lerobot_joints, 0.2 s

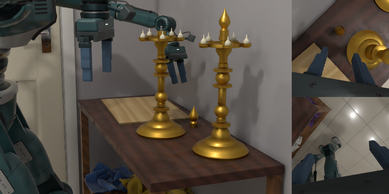R joints 97 95 -90 129 -86 95 -127, 301 -389 1020, 1 0 -100, -33 -94 -1, 110. L joints 75 44 -89 80 89 -59 -8, 570 213 884, 21 -30 -93, -67 -74 8, 48. Torso joints 424. Base. Camera 341 -1462 1199, 6 97 -22, 100 -7 0
{"right_j1.pos": 96.8, "right_j2.pos": 95.4, "right_j3.pos": -90.1, "right_j4.pos": 129.1, "right_j5.pos": -86.3, "right_j6.pos": 95.2, "right_j7.pos": -126.8, "right_grip.pos": 100, "left_j1.pos": 75.4, "left_j2.pos": 44.5, "left_j3.pos": -89.4, "left_j4.pos": 79.8, "left_j5.pos": 89.2, "left_j6.pos": -58.6, "left_j7.pos": -8.1, "left_grip.pos": 44, "t1.pos": 423.6, "forward.pos": 0.0, "left.pos": 0.0, "turn_left.pos": 0.0}

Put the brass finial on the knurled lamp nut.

{"right_j1.pos": 96.8, "right_j2.pos": 95.5, "right_j3.pos": -90.1, "right_j4.pos": 129.1, "right_j5.pos": -86.2, "right_j6.pos": 95.2, "right_j7.pos": -126.8, "right_grip.pos": 100, "left_j1.pos": 71.2, "left_j2.pos": 39.9, "left_j3.pos": -88.9, "left_j4.pos": 73.8, "left_j5.pos": 87.3, "left_j6.pos": -52.2, "left_j7.pos": -15.7, "left_grip.pos": 44, "t1.pos": 423.6, "forward.pos": -0.1, "left.pos": 0.1, "turn_left.pos": 0.0}
